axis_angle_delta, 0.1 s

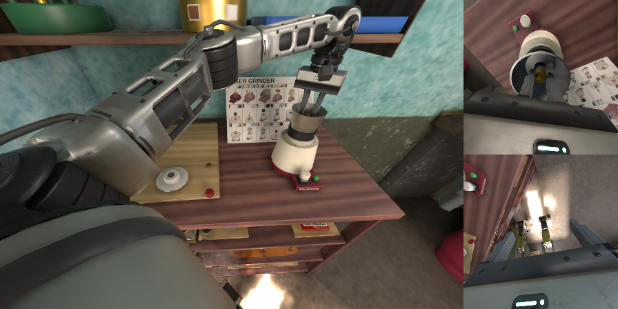R 376 -145 257, 0 0 -100, 0 -100 0, 110. L 586 172 215, 1 0 -100, -10 99 0, 23. Head 42 42. Camera 102 55 435, 56 50 -66, 66 -75 0

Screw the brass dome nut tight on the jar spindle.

right position: 0.1 0.0 0.0; rotation: -0.10 0.43 -0.90 0.1
left position: 0.0 0.0 -0.3; rotation: 0.05 0.82 -0.56 0.9; gripper: 1.3
head: -0.1 0.0
